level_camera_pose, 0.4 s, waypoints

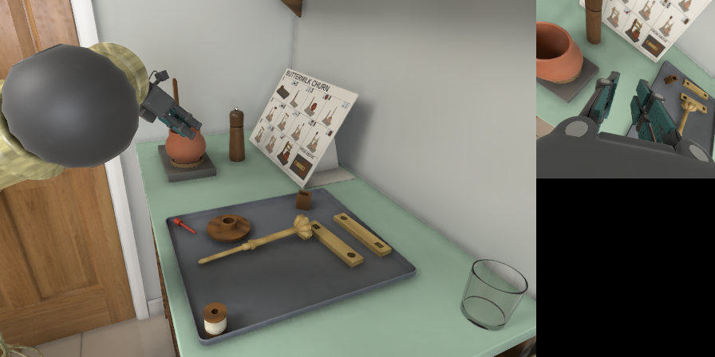R -205 306 878, 58 70 42, 67 -12 -73, 31. Base. Camera 521, 1 46 89, 100 -3 0
R449577470558570542567488427031 B500500500

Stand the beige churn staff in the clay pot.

R463585437559573536557494418031
